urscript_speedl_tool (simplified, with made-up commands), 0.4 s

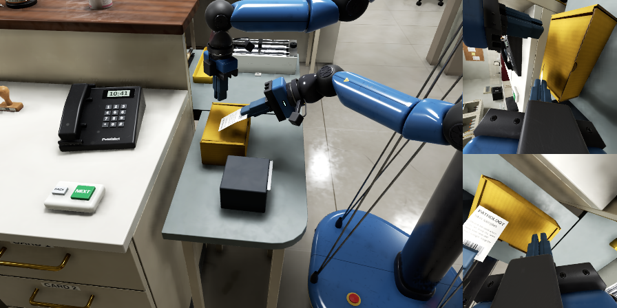R -40 521 862, -3 100 0, -62 -2 79, 5. L 31 508 752, -88 46 12, 46 89 -6, 0. Base. Camera 657, -1 66 75, 100 2 0

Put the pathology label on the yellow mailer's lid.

right: speedl(in_tool([0.000, 0.000, 0.000, 0.00, 0.00, 0.00]), a=5)
right: rq_move(234)
left: speedl(in_tool([0.090, -0.017, 0.064, 0.00, 0.00, 0.00]), a=5)
left: rq_move(255)
set_base([0.000, 0.000, 0.000])
